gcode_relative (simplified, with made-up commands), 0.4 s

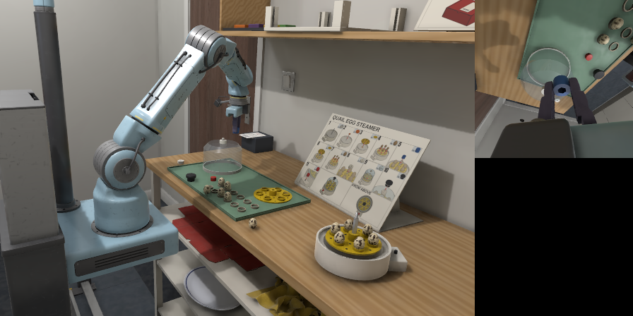R 571 215 194, 0 1 -100, -78 -62 0, 22. Base. Camera -208 -975 514, 53 80 -30, 84 -54 4

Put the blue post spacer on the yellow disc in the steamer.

G91 G1 X-10.5 Y-92.5 Z-4.1 A0.3 B-0.4 C2.2 S17.5
